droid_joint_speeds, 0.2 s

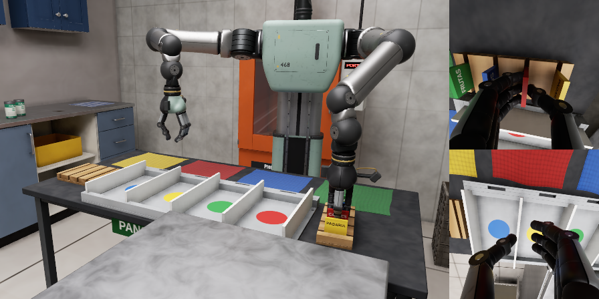R joints 109 80 -114 119 -83 0 40, 398 -422 191, -1 0 -100, 2 100 0, 24, tips 0 -22 145, 23 20 147, 0 20 146, -23 20 147. L joints 90 11 -126 61 -60 20 -44, 610 144 54, -8 1 -100, 99 -13 -9, 2, tips 0 11 144, 23 -8 146, 0 -8 146, -23 -8 146. Torso joints 814. Base. Camera 1557 53 460, -94 -23 -25, -24 97 1

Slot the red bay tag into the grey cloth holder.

[0.00, 0.00, 0.00, 0.00, 0.00, 0.00, 0.00, 0.81, 0.000, 0.000, 0.000, 0.000, 0.000, 0.000, 0.000, 0.000, 0.000, 0.000, 0.000, 0.000, 0.07, 0.04, 0.03, 0.09, -0.05, 0.00, 0.02, 1.00, 0.000, 0.000, 0.000, 0.000, 0.000, 0.000, 0.000, 0.000, 0.000, 0.000, 0.000, 0.000, 0.000, 0.000, 0.000, 0.00]
